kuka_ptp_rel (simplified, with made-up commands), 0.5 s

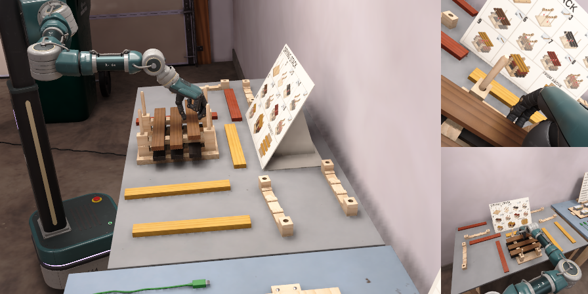R joints 104 114 -107 94 82 -48 4, 343 -637 110, 1 0 -100, 93 -38 1, 32, tips 15 22 124, 24 69 126, 6 69 125, -10 43 56, -22 42 51. Torso joints 665. Base. Camera -264 -2096 796, 39 80 -46, 89 -45 -5

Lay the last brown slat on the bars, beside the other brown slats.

PTP_REL {A1 -0.05, A2 -0.09, A3 -0.05, A4 0.17, A5 -0.19, A6 0.06, A7 0.35}
GRIP(17.2)
